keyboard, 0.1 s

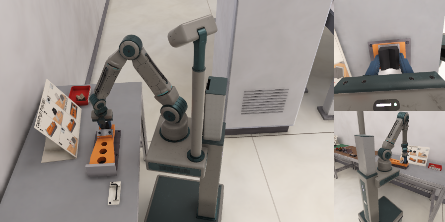R -395 1264 1333, -1 98 21, 100 0 4, 43. Base. Camera 1356, -2 66 75, 100 4 0

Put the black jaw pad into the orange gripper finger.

> f1 s1 k1 x10
